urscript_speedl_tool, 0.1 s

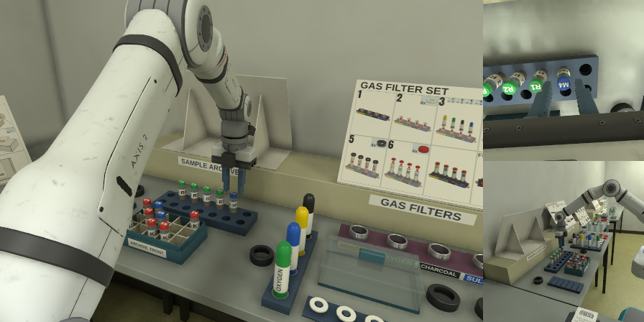R -12 391 776, 0 100 1, 91 0 -41, 32. Camera 486, 1 37 93, 100 -3 0

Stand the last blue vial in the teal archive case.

speedl(in_tool([-0.001, 0.000, 0.046, 0.00, 0.00, 0.00]), a=5)
rq_move(180)
